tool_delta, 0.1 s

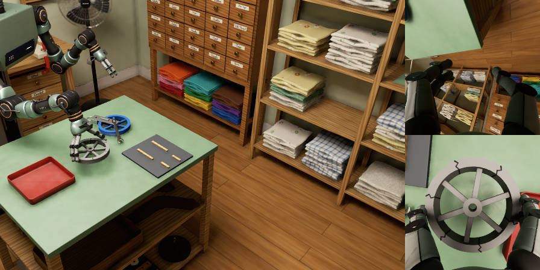R -444 1002 1346, 32 93 -19, -51 0 -86, 126, tips 0 -87 138, 12 85 140, -12 86 139. L -473 950 2005, 54 84 -12, -33 34 88, 73, tips 0 45 146, 12 -44 146, -12 -45 146. Base. Camera 1087, 2 56 83, 100 -4 0

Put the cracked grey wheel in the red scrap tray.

R493541472494500516500t500515507i500487506m500490505 L500500500500500500501t500500500i500500500m500500500 B500500500
